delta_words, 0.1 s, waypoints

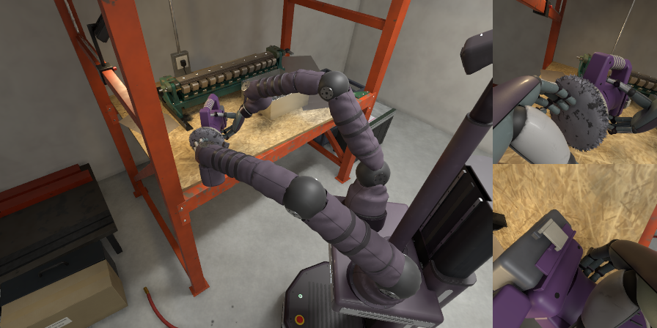R -156 733 1055, -99 8 -9, 8 100 4, 83, tips 14 -6 142, 20 91 141, 4 94 140, -12 96 136, -27 90 121. L -119 724 864, 36 55 76, 83 17 -52, 114, tips 15 25 137, 21 -110 141, 4 -109 140, -13 -110 136, -28 -111 118. Camera 922, -1 68 73, 100 1 0

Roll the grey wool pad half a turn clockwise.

R up 2 near 2 tipaway 0 close 15t492530500i500476497m500485498r499492500l500498500 L left 3 near 13 cw 1t500500500i502499499
